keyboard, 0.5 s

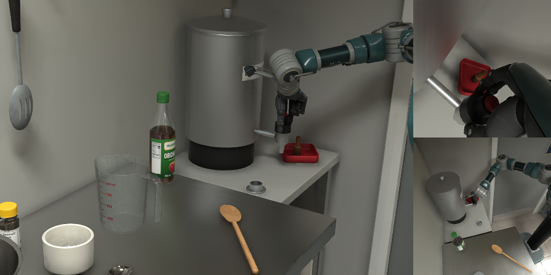R 240 630 1834, -1 100 0, 34 0 94, 43, tips 18 18 125, 25 76 126, 7 76 125, -10 42 56, -22 42 51. Base. Camera 776, 1 35 94, 100 -3 0

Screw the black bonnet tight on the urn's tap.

> w1 q56 z9 thumb -2 -5 0 index -1 4 0 middle 0 2 0 ring 0 -1 4 little 1 -2 6
